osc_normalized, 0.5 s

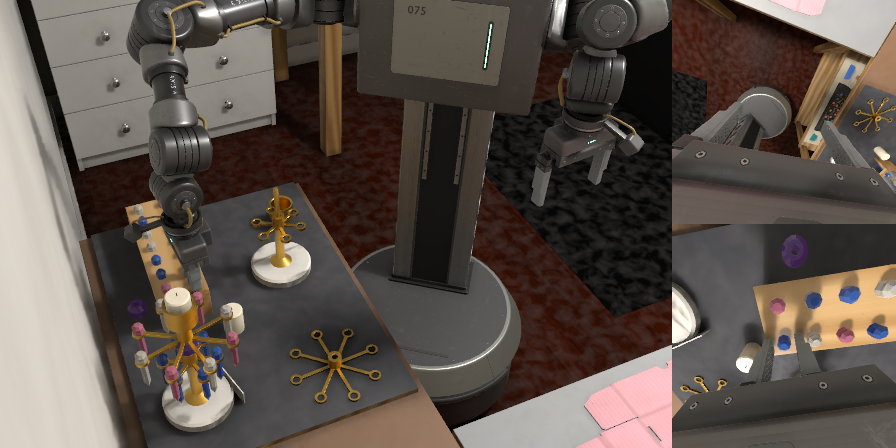R 583 -379 98, 0 0 -100, -74 -67 0, 30. L 419 249 312, 0 0 -100, 67 -74 0, 110. Base. Camera 1465 125 1116, -72 -19 -67, -25 97 0

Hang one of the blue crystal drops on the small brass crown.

[0.002, 0.000, 0.014, 0.000, 0.000, 0.000, 0.84, 0.000, 0.000, 0.000, 0.000, 0.000, 0.000, -1.00, 0.000, 0.000, 0.000]
